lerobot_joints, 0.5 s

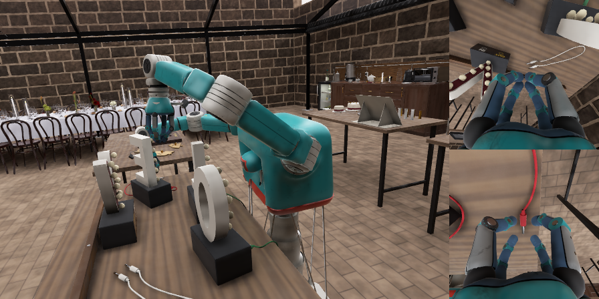R joints 81 64 -80 57 100 -90 144, 551 -468 55, -12 -1 -99, -70 -71 9, 37, tips 0 -25 123, 25 0 123, 0 25 123, -25 0 123. L joints 125 52 -79 81 -63 106 -141, 461 155 361, 10 6 -99, -93 35 -8, 8, tips 0 11 123, 10 0 123, 0 -10 123, -11 0 124. Torso joints 348. Base. Camera 419 1020 546, -17 -95 -27, -98 20 -8
{"right_j1.pos": 81.3, "right_j2.pos": 64.0, "right_j3.pos": -79.7, "right_j4.pos": 57.1, "right_j5.pos": 99.9, "right_j6.pos": -90.4, "right_j7.pos": 144.2, "right_grip.pos": 29, "right_thumb_x.pos": 0.0, "right_thumb_y.pos": -25.0, "right_thumb_z.pos": 123.2, "right_index_x.pos": 24.9, "right_index_y.pos": 0.0, "right_index_z.pos": 123.3, "right_middle_x.pos": 0.0, "right_middle_y.pos": 25.2, "right_middle_z.pos": 123.3, "right_ring_x.pos": -24.9, "right_ring_y.pos": 0.0, "right_ring_z.pos": 123.4, "left_j1.pos": 125.2, "left_j2.pos": 51.5, "left_j3.pos": -79.1, "left_j4.pos": 81.5, "left_j5.pos": -62.9, "left_j6.pos": 105.7, "left_j7.pos": -140.6, "left_grip.pos": 6, "left_thumb_x.pos": 0.0, "left_thumb_y.pos": 11.2, "left_thumb_z.pos": 123.0, "left_index_x.pos": 10.3, "left_index_y.pos": 0.0, "left_index_z.pos": 123.4, "left_middle_x.pos": 0.0, "left_middle_y.pos": -10.3, "left_middle_z.pos": 123.1, "left_ring_x.pos": -10.5, "left_ring_y.pos": 0.0, "left_ring_z.pos": 123.7, "t1.pos": 348.3, "forward.pos": 0.0, "left.pos": 0.0, "turn_left.pos": 0.0}

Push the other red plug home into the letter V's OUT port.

{"right_j1.pos": 77.0, "right_j2.pos": 62.4, "right_j3.pos": -79.4, "right_j4.pos": 56.7, "right_j5.pos": 99.2, "right_j6.pos": -86.7, "right_j7.pos": 144.1, "right_grip.pos": 29, "right_thumb_x.pos": 0.0, "right_thumb_y.pos": -24.8, "right_thumb_z.pos": 123.6, "right_index_x.pos": 25.0, "right_index_y.pos": 0.0, "right_index_z.pos": 123.3, "right_middle_x.pos": 0.0, "right_middle_y.pos": 25.1, "right_middle_z.pos": 123.4, "right_ring_x.pos": -24.8, "right_ring_y.pos": 0.0, "right_ring_z.pos": 123.5, "left_j1.pos": 125.3, "left_j2.pos": 51.5, "left_j3.pos": -79.1, "left_j4.pos": 81.4, "left_j5.pos": -62.9, "left_j6.pos": 105.8, "left_j7.pos": -140.6, "left_grip.pos": 6, "left_thumb_x.pos": 0.0, "left_thumb_y.pos": 10.8, "left_thumb_z.pos": 123.1, "left_index_x.pos": 10.2, "left_index_y.pos": 0.0, "left_index_z.pos": 123.4, "left_middle_x.pos": 0.0, "left_middle_y.pos": -10.2, "left_middle_z.pos": 123.1, "left_ring_x.pos": -10.4, "left_ring_y.pos": 0.0, "left_ring_z.pos": 123.7, "t1.pos": 348.3, "forward.pos": -0.1, "left.pos": 0.0, "turn_left.pos": 0.0}
